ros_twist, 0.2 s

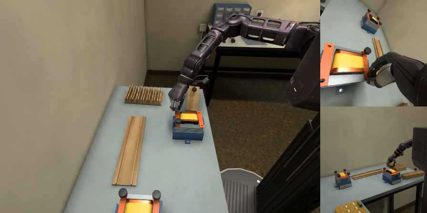R 513 45 118, 1 -3 -100, 36 93 -2, 19, tips 11 23 105, 20 53 105, 5 55 105, -8 36 47, -18 35 43. Base. Camera 382 652 662, 25 -71 -66, -94 -34 1

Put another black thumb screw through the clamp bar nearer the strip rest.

twist: {linear: {x: 0.000, y: 0.000, z: 0.000}, angular: {x: 0.00, y: 0.00, z: 0.00}}
gripper: {position: 0.022}
thumb: {thumb_x: -0.005, thumb_y: -0.038, thumb_z: 0.005}
index: {index_x: 0.006, index_y: 0.026, index_z: 0.005}
middle: {middle_x: 0.000, middle_y: 0.030, middle_z: 0.005}
ring: {ring_x: 0.000, ring_y: 0.000, ring_z: 0.000}
little: {little_x: 0.000, little_y: 0.000, little_z: 0.000}
cmd_vel: {linear: {x: 0.000, y: 0.000}, angular: {z: 0.00}}
